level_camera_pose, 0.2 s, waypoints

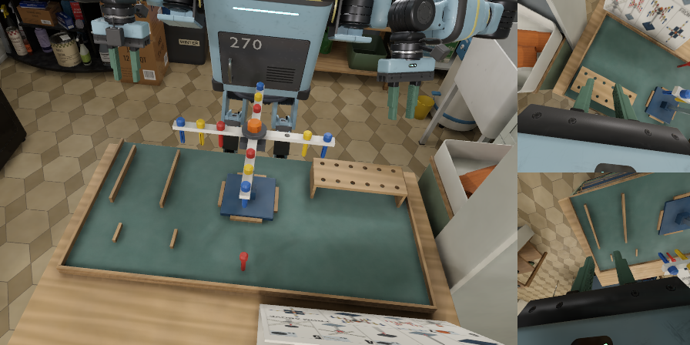R -281 497 727, -2 96 -27, 100 -1 -9, 33. L 360 496 636, 9 86 -50, -98 -1 -18, 33. Base. Camera 1630, 5 75 66, 100 -7 0
R430624432498596473600499491033 L590624409509586450402499482033 B500500500

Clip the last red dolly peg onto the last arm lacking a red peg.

R424625435498596473600500491033 L590624409509586450402499481033
